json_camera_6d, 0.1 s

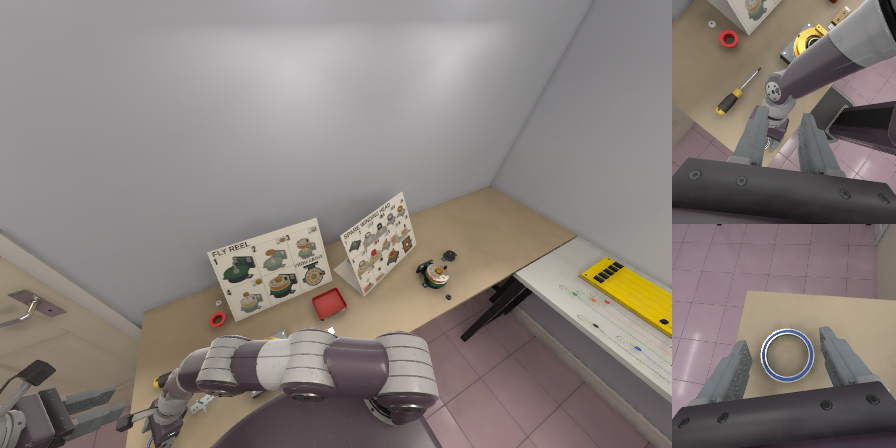R -497 594 609, -49 85 19, -68 -51 53, 76. L -433 344 427, 28 35 89, 83 37 -41, 35. Base. Camera 886, 0 -73 -69
{"right": {"position": [-0.497, 0.594, 0.609], "rotation": [-0.550, -0.129, -0.825, -0.676, -0.510, 0.531], "gripper": 0.076}, "left": {"position": [-0.433, 0.344, 0.427], "rotation": [0.472, -0.862, 0.183, 0.835, 0.371, -0.407], "gripper": 0.035}, "base": [0.000, 0.000, 0.000]}

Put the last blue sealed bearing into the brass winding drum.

{"right": {"position": [-0.500, 0.604, 0.616], "rotation": [-0.548, -0.131, -0.826, -0.675, -0.513, 0.530], "gripper": 0.076}, "left": {"position": [-0.433, 0.344, 0.427], "rotation": [0.472, -0.862, 0.183, 0.835, 0.371, -0.408], "gripper": 0.035}, "base": [0.000, 0.000, -0.001]}
